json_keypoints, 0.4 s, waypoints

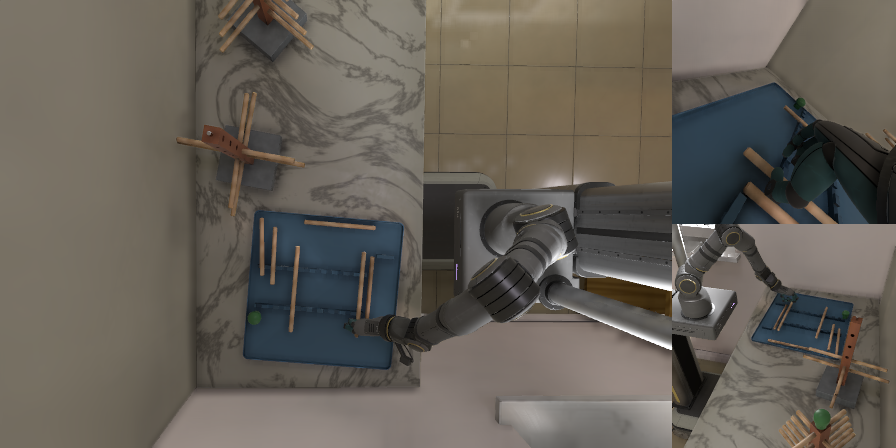R 429 264 43, 12 11 -99, 99 -8 11, 10, tips 15 24 91, 14 56 92, 5 37 62. Base. Camera 519 -45 1106, -3 3 -100, -100 0 3
{"arm": {"points": [414.2, 250.9, 161.4, 414.1, 265.7, 41.4, 443.7, 263.2, 44.8], "thumb": [14.7, 23.9, 90.8], "index": [14.4, 55.8, 91.5], "middle": [5.3, 36.9, 62.5]}, "base": [0.0, 0.0, 0.000]}

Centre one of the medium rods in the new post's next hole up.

{"arm": {"points": [418.1, 250.9, 133.4, 418.1, 265.8, 13.4, 447.7, 263.1, 16.8], "thumb": [14.8, 23.9, 90.8], "index": [15.0, 56.2, 91.4], "middle": [5.3, 36.4, 62.2]}, "base": [0.0, -0.1, 0.000]}
